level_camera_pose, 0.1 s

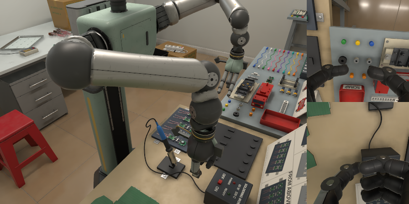R 115 561 433, 1 100 0, 57 0 82, 0, tips 0 -1 146, 23 11 108, 0 12 108, -23 11 109. L 357 575 942, 0 100 -1, 58 0 81, 27, tips 0 23 129, 23 -101 131, 0 -22 131, -23 -101 131. Base. Camera 711, -2 57 82, 100 4 0
R529640358501600500557500582000t500500500i500500500m500500500r500500500 L589644485500600499558500581027t500500500i500500500m500500500r500500500 B500500500

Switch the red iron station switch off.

R523638356500600500557500582000 Li500498498m500499500r500497497
